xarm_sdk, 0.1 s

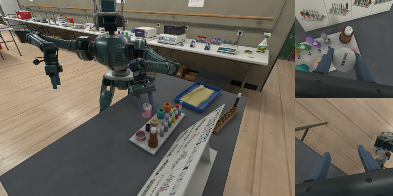R 428 -243 913, 18 0 -98, -92 -35 -17, 60. L 595 315 909, 44 27 -86, 51 -86 -1, 44. Base. Camera 1152 364 1333, -84 -7 -55, -9 100 1
right.set_servo_cartesian([427.6, -243.1, 913.4, -170.4, -3.4, -69.8])
right.set_gripper_position(465)
left.set_servo_cartesian([594.7, 315.2, 909.5, -179.4, -31.0, 30.6])
left.set_gripper_position(340)
base.move(0.0, 0.0, 0.0)

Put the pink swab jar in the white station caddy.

right.set_servo_cartesian([427.5, -243.1, 913.4, -170.4, -3.4, -69.8])
left.set_servo_cartesian([611.3, 302.3, 903.4, -179.6, -31.4, 29.2])
left.set_gripper_position(319)
base.move(-0.1, 0.0, 0.0)
